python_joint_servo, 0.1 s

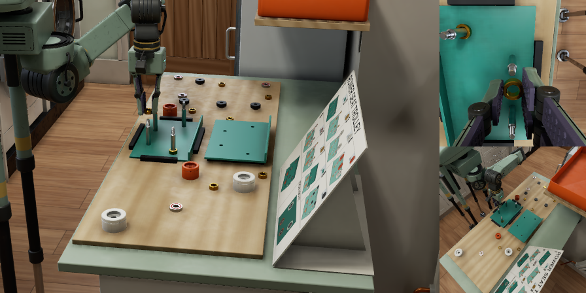R joints -57 107 56 135 53 100 10, 482 -82 118, 0 0 -100, -99 13 0, 19. Torso joints 618. Base. Camera 617 -1782 796, 2 91 -42, 100 -2 2
arm.servo_j([-0.990, 1.869, 0.969, 2.361, 0.930, 1.743, 0.180])
arm.gripper.move(0.019)
torso.move(0.618)
base.move(0.000, 0.000, 0.000)

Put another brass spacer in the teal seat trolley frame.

arm.servo_j([-0.983, 1.869, 0.977, 2.363, 0.936, 1.736, 0.174])
arm.gripper.move(0.010)
